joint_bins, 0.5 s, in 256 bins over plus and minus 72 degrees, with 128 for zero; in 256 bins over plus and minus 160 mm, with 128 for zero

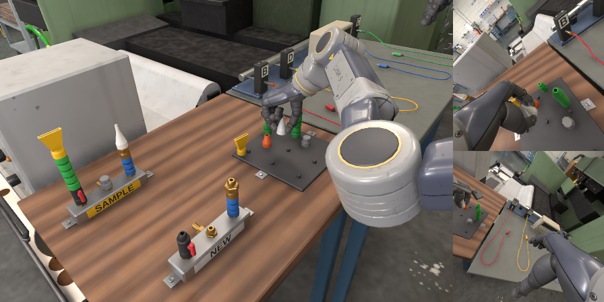R joints -55 81 52 106 -64 -101 -36, 494 -132 1160, 0 0 -100, 100 0 0, 96, tips 15 -12 123, 21 106 124, 4 106 125, -13 107 122, -28 104 102. L joints 30 70 -77 71 36 -74 59, 655 192 957, 0 0 -100, -95 -32 0, 15, tips 15 -30 124, 24 -59 126, 6 -60 125, -10 -40 60, -21 -40 54. Torso joints 619. Base. Camera 182 642 1369, 68 -42 -60, -56 -83 -5

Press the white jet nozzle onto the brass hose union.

128 128 129 128 128 128 128 255 128 128 128 128 128 128 128 128 128 128 128 128 128 128 128 160 131 131 154 136 119 119 0 129 123 126 128 130 126 127 130 127 127 127 127 128 127 127 129 128 128 128
